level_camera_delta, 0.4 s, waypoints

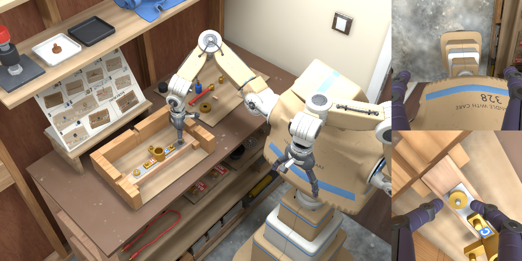R -124 1359 1208, 0 100 0, 3 0 -100, 37, tips 0 -27 146, 0 27 146. L 255 1051 748, 0 100 0, -72 0 70, 126, tips 0 75 146, 0 -74 147. Base. Camera 1446, -3 74 68, 100 4 0

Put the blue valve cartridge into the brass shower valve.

R514450564500500500485t500510498i500486497 L501500500500500500500 B499500500
